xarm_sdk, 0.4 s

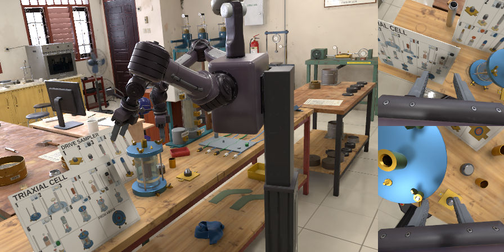R 474 -132 234, 0 0 -100, 41 -91 0, 48. L 457 248 376, 50 0 -87, 0 -100 0, 50. Base. Camera -299 1284 759, 39 -88 -28, -92 -38 -8
right.set_servo_cartesian([474.4, -131.7, 234.3, 179.8, -0.2, 24.4])
right.set_gripper_position(373)
left.set_servo_cartesian([457.1, 247.5, 375.7, 179.9, -30.1, 0.3])
left.set_gripper_position(384)
base.move(0.0, 0.0, 0.0)

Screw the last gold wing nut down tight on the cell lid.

right.set_servo_cartesian([469.4, -103.1, 234.3, 179.8, 0.0, 24.5])
right.set_gripper_position(374)
left.set_servo_cartesian([456.9, 247.2, 375.8, 180.0, -30.1, 0.3])
